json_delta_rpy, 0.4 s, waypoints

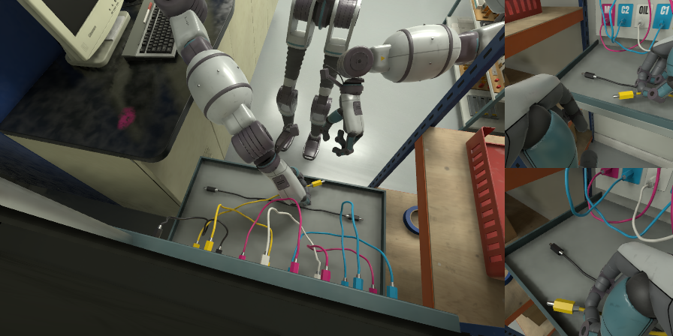R 693 176 828, -46 28 -84, 77 60 -22, 0, tips 24 49 134, 28 65 136, 8 54 80. L 530 204 844, 35 -29 -89, -63 -77 0, 16, tips 24 -33 133, 25 -84 135, 9 -55 92. Base. Camera 1010 198 1539, -40 -25 -88, -40 91 -7

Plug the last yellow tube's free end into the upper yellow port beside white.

{"right": {"position": {"x": -1.4, "y": -1.0, "z": 3.2}, "rotation": {"roll": 0.0, "pitch": 0.0, "yaw": -1.5}, "thumb": {"thumb_x": 4.7, "thumb_y": 26.4, "thumb_z": -17.8}, "index": {"index_x": 5.8, "index_y": -24.4, "index_z": -18.8}, "middle": {"middle_x": 0.0, "middle_y": 1.0, "middle_z": -2.0}}, "left": {"rotation": {"roll": -0.1, "pitch": 0.1, "yaw": 0.1}, "grip": 0.15, "thumb": {"thumb_x": 0.0, "thumb_y": 0.1, "thumb_z": 0.8}, "index": {"index_x": -0.3, "index_y": -0.6, "index_z": -0.2}, "middle": {"middle_x": 0.0, "middle_y": 0.0, "middle_z": 0.1}}, "base": {"forward": 0.0, "left": -0.1, "turn_left": 0.0}}
